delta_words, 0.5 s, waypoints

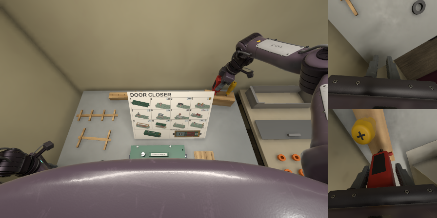R 322 599 508, -19 98 6, -32 0 -95, 58. L -487 645 55, 0 100 0, 78 0 -63, 18. Base. Head 0 60. Camera 768, 0 87 50, 100 0 0

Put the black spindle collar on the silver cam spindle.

R right 1 up 84 near 9 tipaway 0 L right 0 tipaway 0 B500500500 E500500
